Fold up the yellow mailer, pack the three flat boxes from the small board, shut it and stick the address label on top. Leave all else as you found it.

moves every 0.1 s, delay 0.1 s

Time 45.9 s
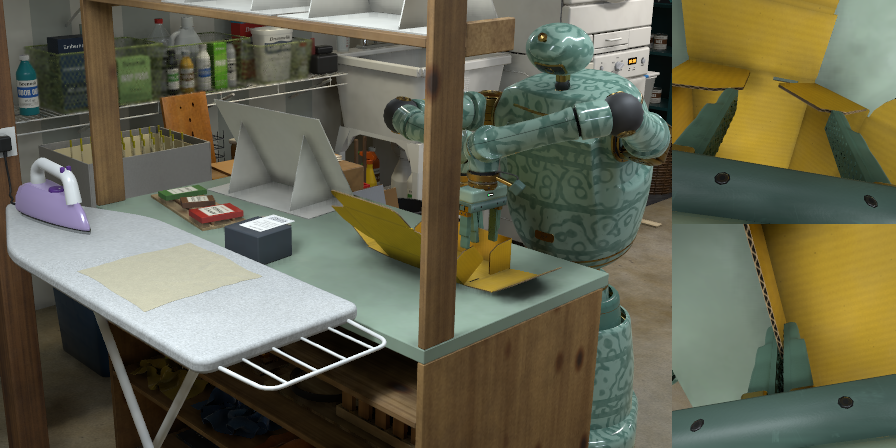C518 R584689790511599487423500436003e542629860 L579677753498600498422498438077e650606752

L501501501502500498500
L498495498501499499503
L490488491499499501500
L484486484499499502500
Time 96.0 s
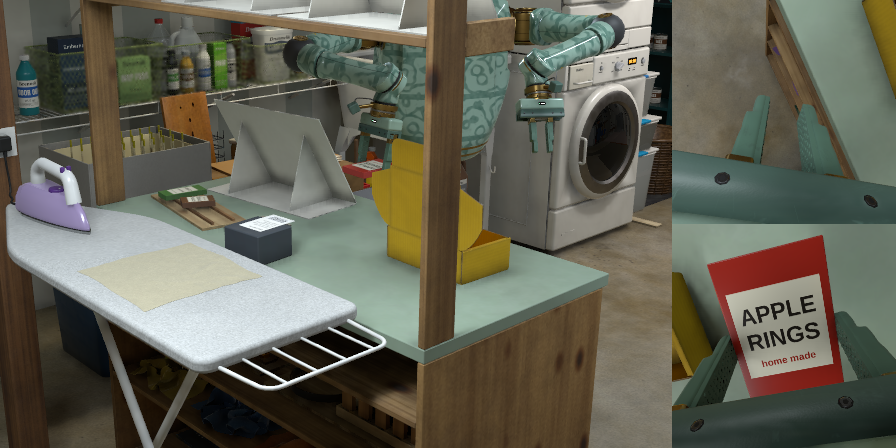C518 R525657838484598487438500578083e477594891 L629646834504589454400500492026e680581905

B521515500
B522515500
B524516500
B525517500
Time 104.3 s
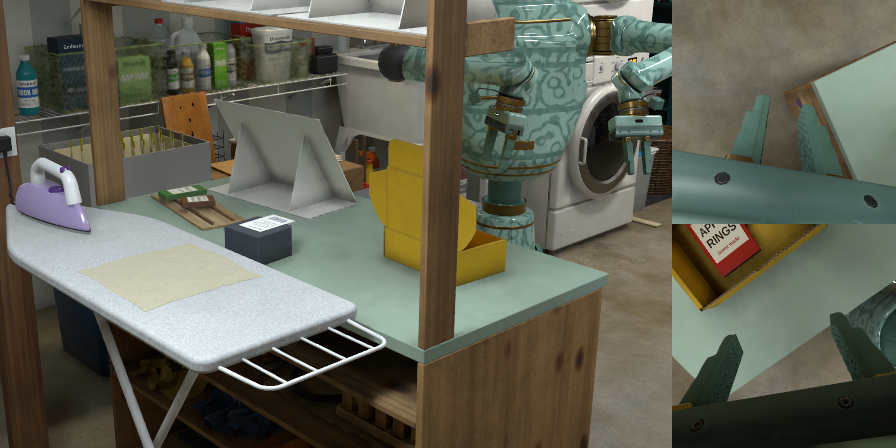C518 R594646803480598494471499596077e537590831 L672646783504589455400500492026e725581853

hold
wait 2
B497498500
B492495500
B487491500
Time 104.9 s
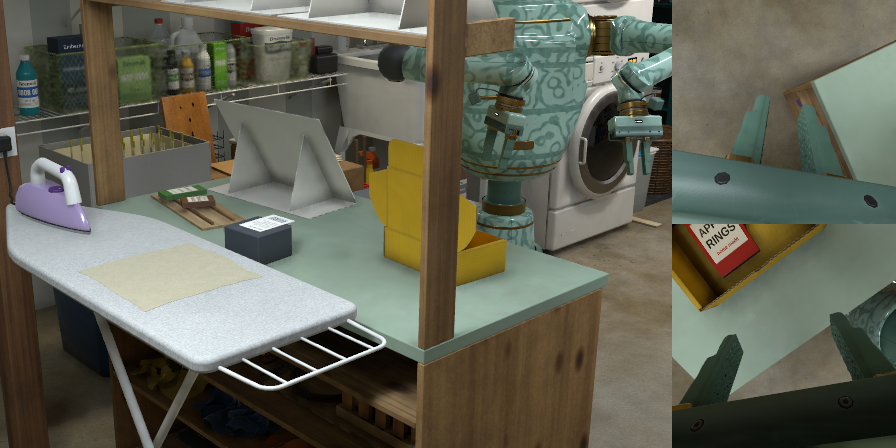C518 R593646804479598494471499596077e536590832 L672646784504589455400500492026e724581854

B482487499
B477484499
B472481499
B467478499
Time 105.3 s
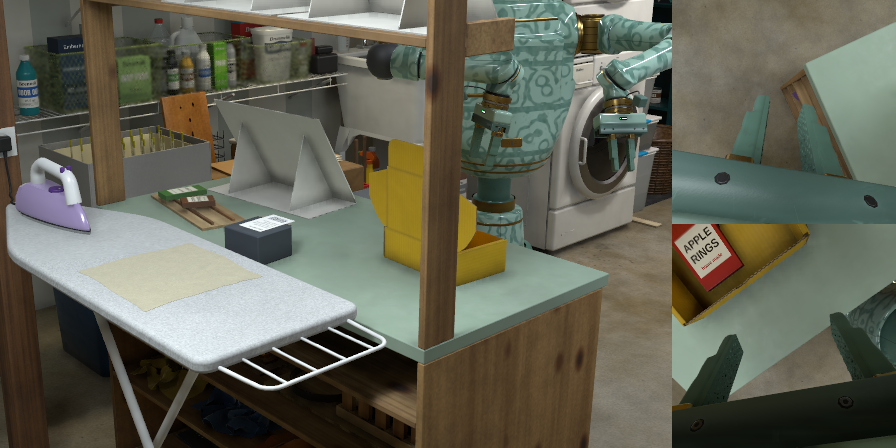C518 R586646812479598494471499596077e530590839 L664646792504589455400500492026e718581861

B463475499
B460473499
B458471499
B455470499
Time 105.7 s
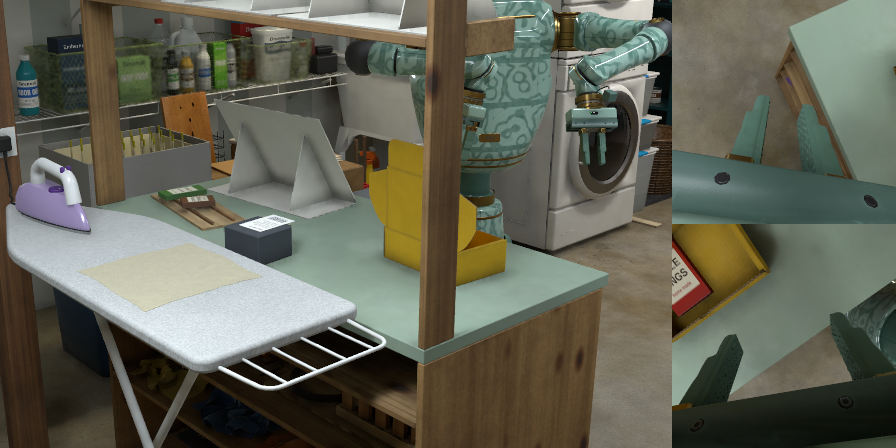C518 R572646828480598494471499596077e517590854 L650646807504589455400500492026e705581875

B453469498
B453468498
B453468499
B453468499
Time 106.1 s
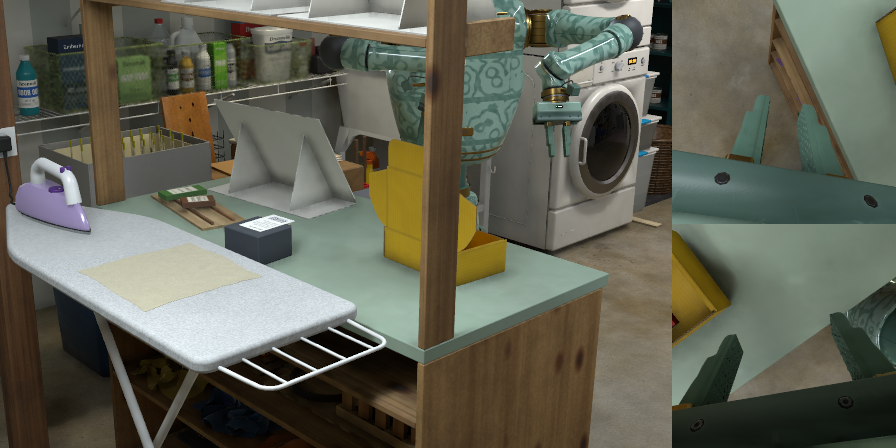C518 R555645847480598494472500596077e501590873 L634646826503589454400500493026e689581893

B454469498
B455470498
B458471499
B461473499
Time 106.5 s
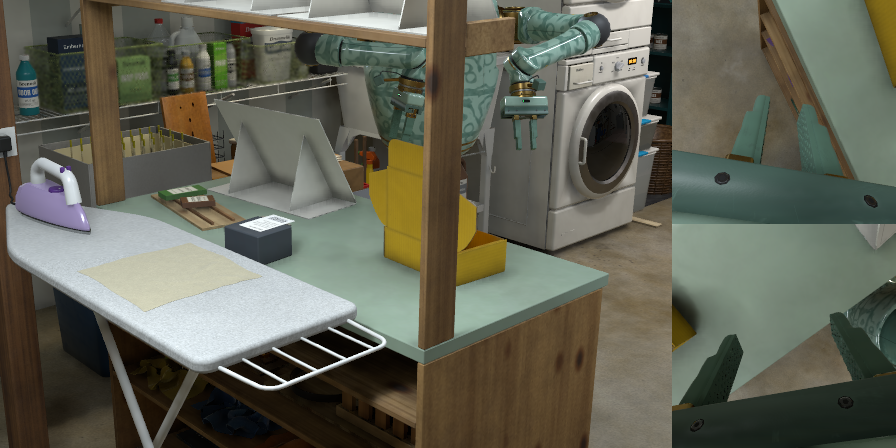C518 R539645866480598495472500596077e484590892 L617646845503589454400500493026e673581912

B465476499
B469479499
B473482499
B478485499
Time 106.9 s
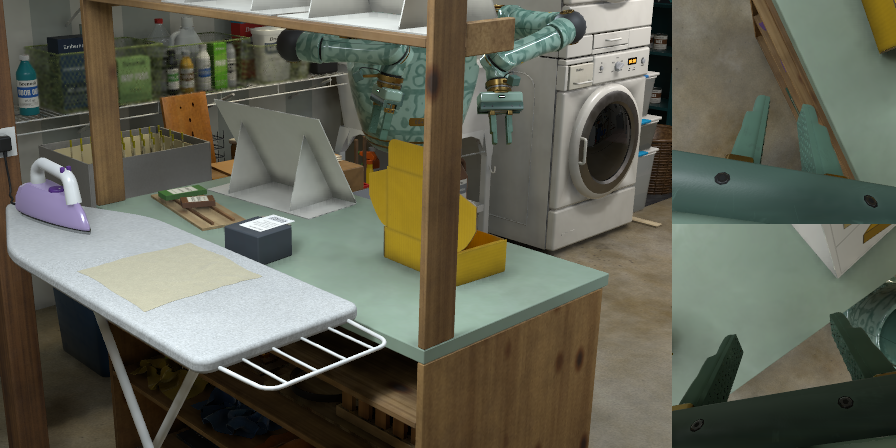C518 R527645880480598495472500596077e471590907 L605646858503589454400500493026e660581926

B483488500
B488492500
B494496500
hold
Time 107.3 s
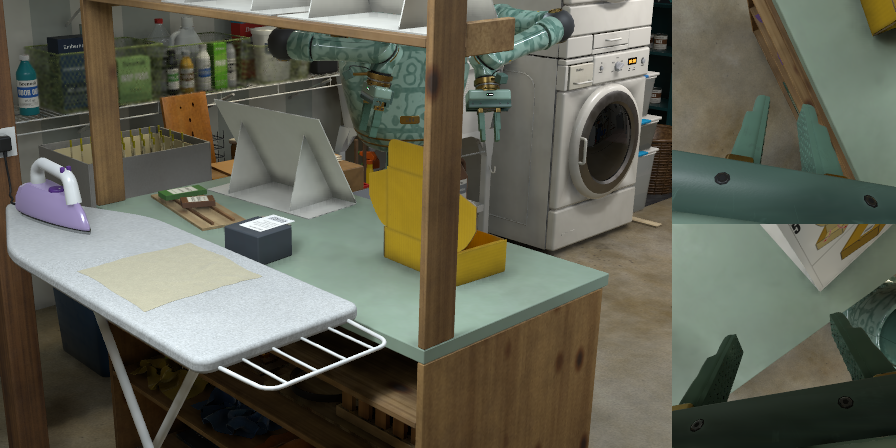C518 R521645886480598495473500596077e465590915 L599646865503589454400500493026e654581933

hold
hold
hold
hold
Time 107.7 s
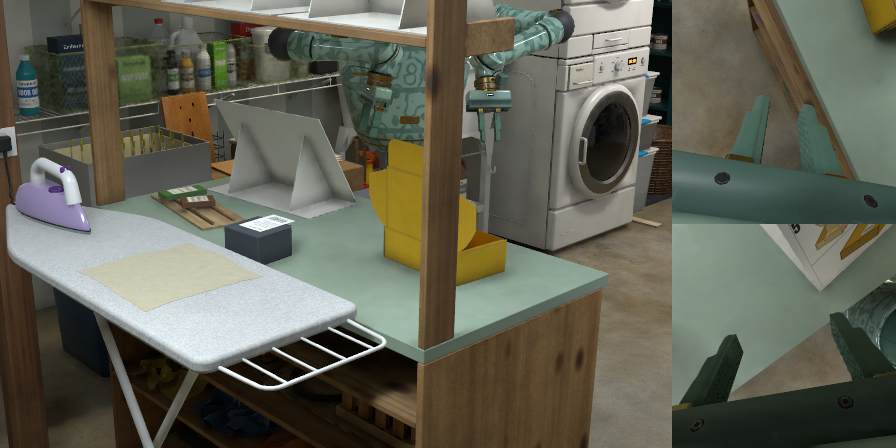C518 R522646886479598495473499596077e465590915 L600646864503589455400500493026e653581934

hold
hold
R494491501
R487481501
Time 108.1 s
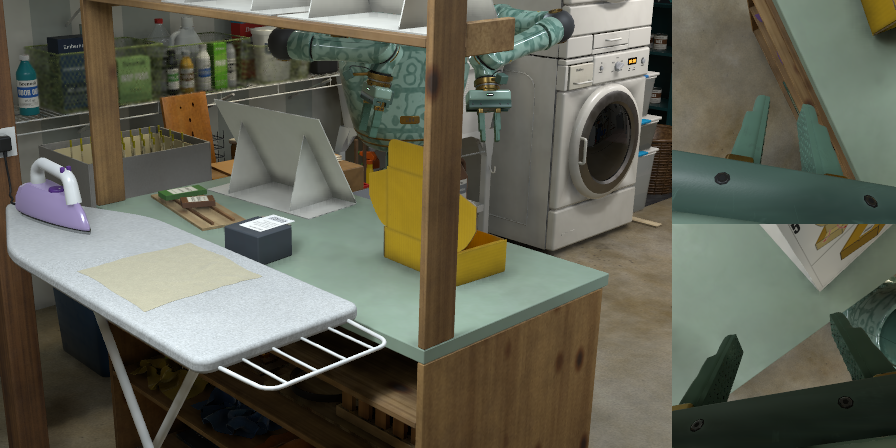C518 R521645886479598495472499596077e465590915 L600646864503589455400500493026e653581934

R480469501
R473460501
R465455501
R458454501
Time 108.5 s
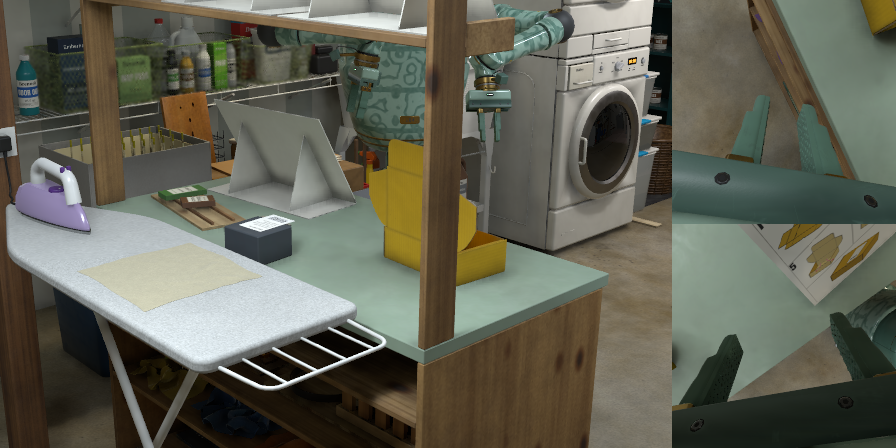C518 R511630886480598494472500596077e457582918 L600646864503589455400500493026e654581934

R449460502
R442469502
R438479502
R435486501
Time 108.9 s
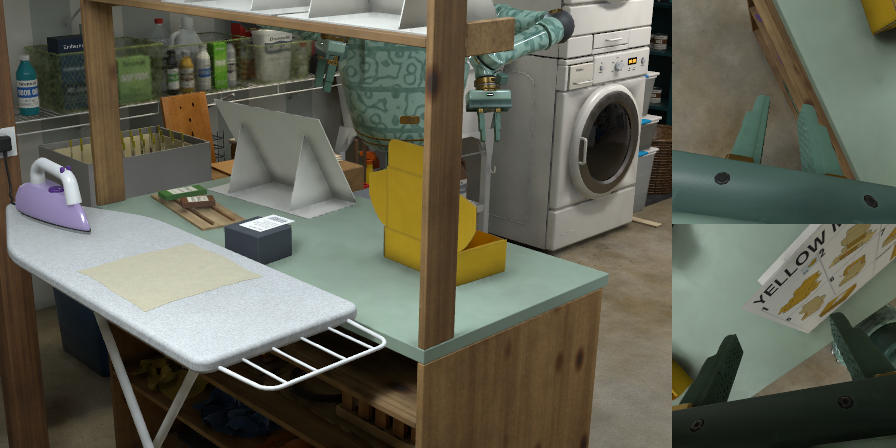C518 R488615886480598494472500596077e442572930 L600646864503589454400500493026e654581934

R434493501
R434498502
R434505502
R435512502
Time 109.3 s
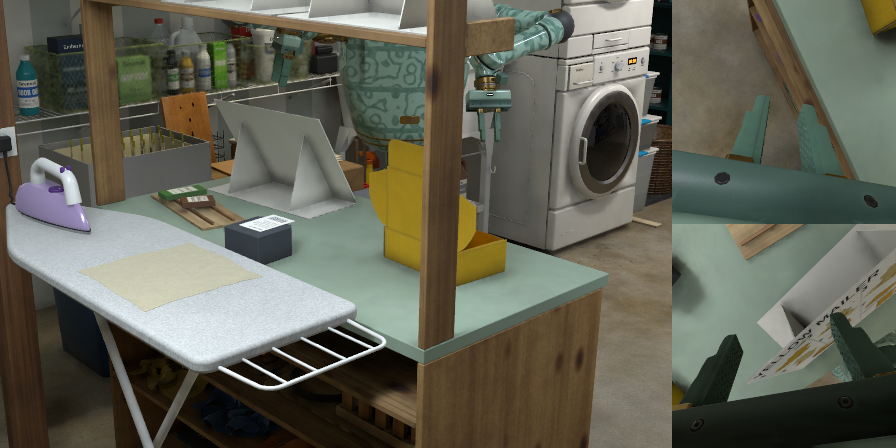C518 R459612886480598494472500596077e428572945 L600646864503589454400500493026e654581934

R438522502
R442532501
R449542501500500500500
R456549502
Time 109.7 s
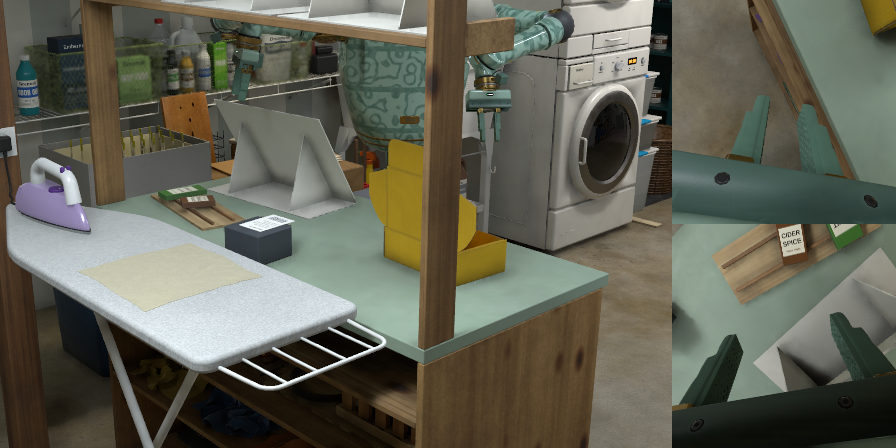C518 R433624886480598494472500596077e421578957 L600646864503589454400500493026e654581934

R464555502
R471559502
R475561501
R477560501
